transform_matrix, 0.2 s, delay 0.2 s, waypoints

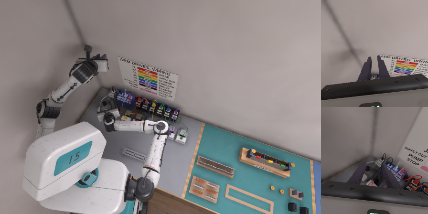R 576 107 211, 80 38 -45, 43 -90 -1, 59. L 621 56 607, 87 8 -49, 9 -100 0, 21. Base. Camera -33 -299 1274, 51 3 -86, 11 -99 3
right matrix: 0.412 0.428 0.804 0.576 0.187 -0.904 0.385 0.107 0.892 -0.008 -0.453 0.211; gripper: 0.059
left matrix: 0.490 0.094 0.867 0.621 0.046 -0.996 0.082 0.056 0.871 0.000 -0.492 0.607; gripper: 0.021
base: 0.000 0.000 0.000

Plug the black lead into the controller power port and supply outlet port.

right matrix: 0.402 0.429 0.809 0.478 0.188 -0.903 0.386 0.108 0.896 -0.003 -0.444 0.241; gripper: 0.060
left matrix: 0.486 0.095 0.869 0.622 0.046 -0.996 0.083 0.056 0.873 0.000 -0.488 0.606
